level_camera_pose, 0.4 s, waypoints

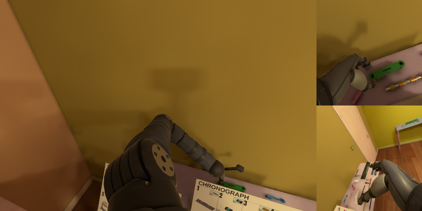R 511 220 -317, 23 50 83, 95 8 -31, 96, tips 15 -12 123, 21 106 124, 4 106 125, -13 107 122, -28 104 102. L 354 731 391, 30 93 -22, -23 -16 -96, 39, tips 15 -20 125, 23 -74 126, 6 -74 126, -10 -40 66, -22 -39 60. Base. Head 77 32. Camera 807, 0 52 85, 100 0 0
R628555171523550583595508469096t500500500i500500500m500500500r500500500l500500500 L588683348530593478477484404039t500500500i500500500m500500500r500500500l500500500 B500500500 E500500

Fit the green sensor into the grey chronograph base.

L595691346530593478477484404039l500501499
